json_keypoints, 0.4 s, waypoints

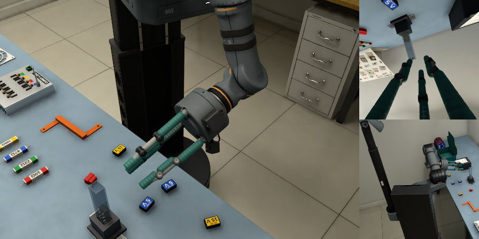R 584 -288 167, 22 -93 -29, 84 33 -43, 40. Base. Camera 1013 -406 705, -66 32 -68, 44 90 0
{"arm": {"points": [557.3, -176.6, 201.9, 559.0, -298.4, 180.1, 609.4, -278.4, 154.6]}, "base": [0.0, 0.0, 0.000]}

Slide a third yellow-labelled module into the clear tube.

{"arm": {"points": [604.5, -139.3, 212.9, 590.9, -240.1, 142.7, 643.1, -217.7, 125.5]}}
